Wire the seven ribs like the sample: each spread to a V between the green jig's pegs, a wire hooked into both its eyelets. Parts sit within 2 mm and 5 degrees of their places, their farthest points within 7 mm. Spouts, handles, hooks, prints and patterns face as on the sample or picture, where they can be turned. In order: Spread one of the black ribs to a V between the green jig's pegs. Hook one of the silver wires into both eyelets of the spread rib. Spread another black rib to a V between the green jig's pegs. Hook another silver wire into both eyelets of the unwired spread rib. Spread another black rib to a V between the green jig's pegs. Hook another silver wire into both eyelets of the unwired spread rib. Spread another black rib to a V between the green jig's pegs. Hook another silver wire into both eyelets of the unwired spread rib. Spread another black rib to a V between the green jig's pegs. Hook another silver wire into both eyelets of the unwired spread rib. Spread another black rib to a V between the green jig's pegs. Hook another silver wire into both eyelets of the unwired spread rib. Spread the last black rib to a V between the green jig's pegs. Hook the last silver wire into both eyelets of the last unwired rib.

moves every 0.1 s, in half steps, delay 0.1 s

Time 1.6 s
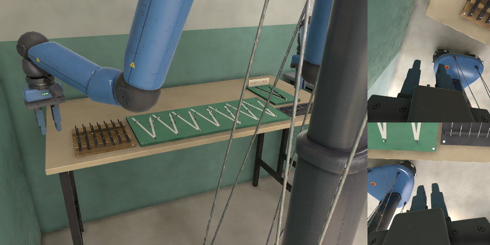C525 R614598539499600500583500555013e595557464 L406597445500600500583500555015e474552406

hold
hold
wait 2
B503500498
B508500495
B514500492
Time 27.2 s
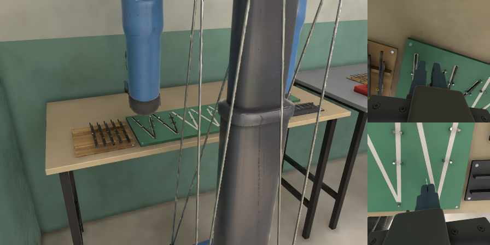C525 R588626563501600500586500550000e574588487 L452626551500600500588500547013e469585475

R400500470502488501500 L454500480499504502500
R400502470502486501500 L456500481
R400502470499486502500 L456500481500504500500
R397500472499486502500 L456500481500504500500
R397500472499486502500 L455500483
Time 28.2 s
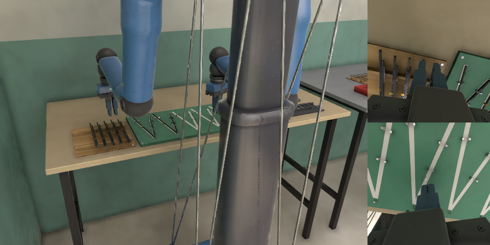C525 R532626546501600501571499571000e579588484 L426626541500600500591500541013e463585472

R397500472499488502500 L456500481
R397500472499486502500 L456500481500502500500
R397502472499486502500 L455500483499504502500
R399506472499488502500 L455500483499504502500
R411508475499488502500 L461502483500502500500
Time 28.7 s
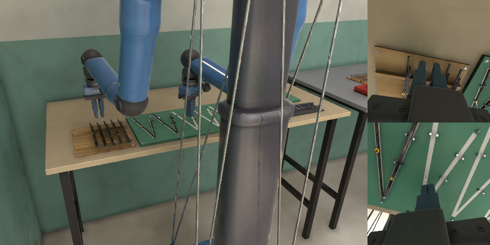C525 R504627537501600501561499579000e568588494 L414626536500600500593500538013e459584472

R427510479499490502500 L469504486500502500500
R446508486499494502500 L478502491
R465506491499496502500 L485500494500502500500
R482502495 L494500498
hold
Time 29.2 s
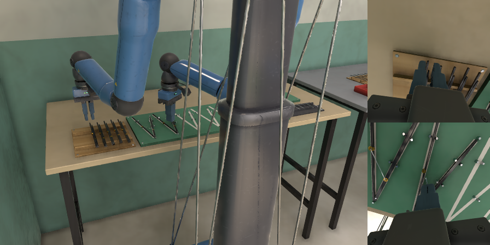C525 R486629532500600501555499584000e557586498 L406627533500600500593500536013e456584472

hold
hold
hold
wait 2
R501500503
hold
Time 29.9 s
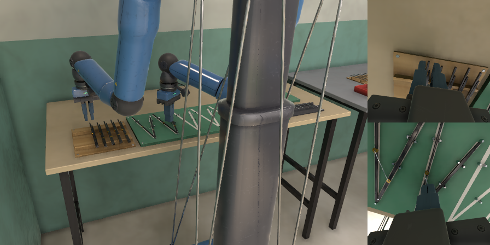C525 R486629532500600500554500584000e557586498 L406627533500600500593500536013e456584472

hold
hold
R498508499 L498510499
R498516499 L498520499
R501516498 L500522500
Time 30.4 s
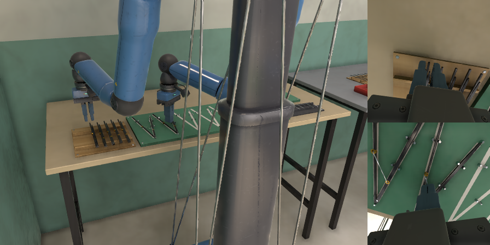C525 R485630532500600500554500584000e557586498 L405629533500600500593500536013e456584472

R500510500498500499500 L500518500
R500506500 L502512501
L500508500
hold
hold
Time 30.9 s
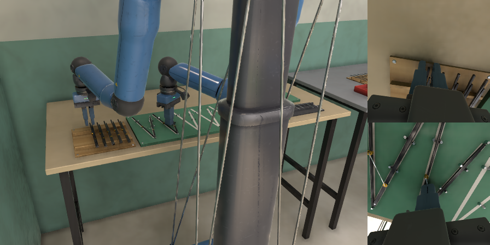C525 R485633532500600500554500584000e557586498 L405633533500600500593500536013e456584472

R500500500500500500510 L500498500500500500487
R500500500500500500507
hold
hold
hold
hold
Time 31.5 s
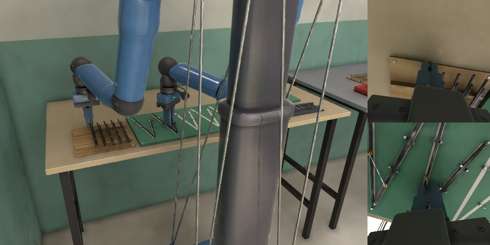C525 R485633532500600500554500584004e557586498 L405633533500600500593500536003e456584472

L500500500499500502500
R502490501 L496502499499498504500
R506480500500500500509 L491502495498494506500
R521476506500502500500 L478502490500486506500
R540478513500506500500 L468502483500478504500
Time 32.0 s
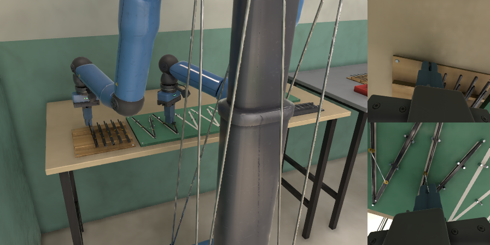C525 R488629533500600500555500584004e558586498 L403633532497600499591503541003e456584472

R563482520500508500500 L461502479501474503500
R581486524501510498500 L462500477501474503500
R594492527501512498500 L478492485499484502500
R602498530500514500500 L497482497
R606500532500514500500 L519476507
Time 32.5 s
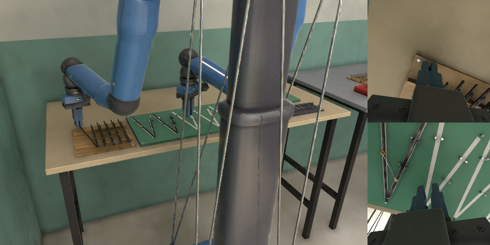C525 R508626539500600499562500578013e568588494 L396631528496600498583504555003e454583472

R606500532501512498500 L539474515499502502500
R606500532503512499500 L559480525499504502500
R605502534503514499500 L574486530499504502500
R605502534501514498500 L587494535499504502500
R604500531501514498500 L595498538499506502500
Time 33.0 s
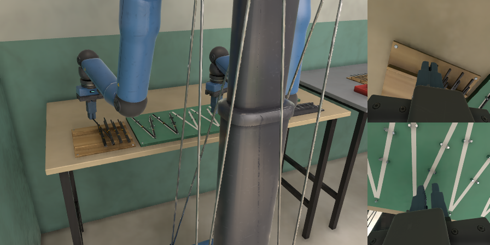C525 R537626548500600500572500570013e579588484 L411626534493600498584507553003e459585471

R606500532501514498500 L594500540499506504500
R605500534501512498500 L594500540499506504500
R605500534501512498500 L596500541499506502500
R605500534501514498500 L596500541499506502500
R605500534501514498500 L596500541499506502500
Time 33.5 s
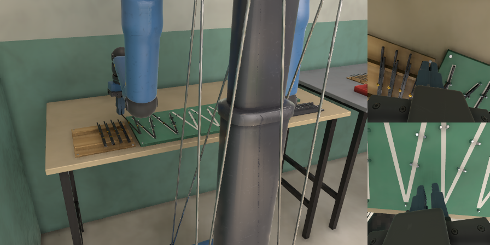C525 R566626556499600500580501560013e577588479 L438626545490599497587511548003e467585472

R605500534501512498500 L594500540499506502500
R607502534501512498500 L596500541499506502500
R607500534501514498500 L596498541499504502500
R607500534501514498500 L594498540499504502500
R607500534499514497500 L596500541499506502500
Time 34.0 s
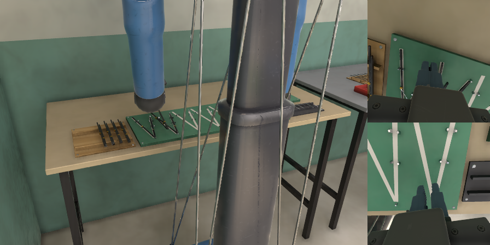C525 R595626565499600500587501549013e575588489 L464626556486599496589514544003e473584479

R607502534499514497500 L596502541499506502500
R605504534501512498500 L592502539499506502500
R591506530501510498500 L582502533499506502500
R576506525501510498500 L567504528
R555504519501508498500 L548504520502502501500
